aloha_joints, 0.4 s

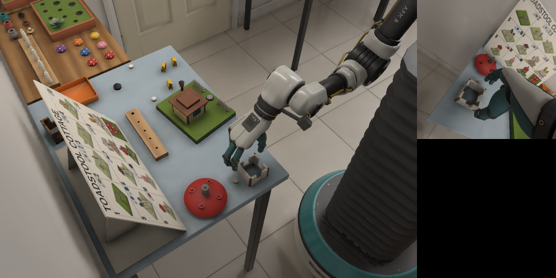R joints 7 10 104 3 -74 11, 479 -297 860, 0 0 -100, 99 -15 0, 76, tips 15 1 125, 24 92 125, 6 92 125, -10 40 66, -22 39 60. Torso joints 402. Base. Camera 914 57 1684, -39 -45 -80, -74 67 -2
[0.120, 0.176, 1.811, 0.060, -1.285, 0.195, 0.79, 0.015, 0.001, 0.125, 0.024, 0.092, 0.125, 0.006, 0.092, 0.125, -0.010, 0.040, 0.066, -0.022, 0.039, 0.060, 0.402, 0.000, 0.000, 0.000]

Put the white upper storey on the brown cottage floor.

[0.109, 0.153, 1.814, 0.039, -1.276, 0.190, 0.79, 0.015, 0.000, 0.125, 0.024, 0.092, 0.125, 0.006, 0.092, 0.125, -0.010, 0.040, 0.066, -0.021, 0.040, 0.059, 0.402, 0.000, 0.000, 0.000]
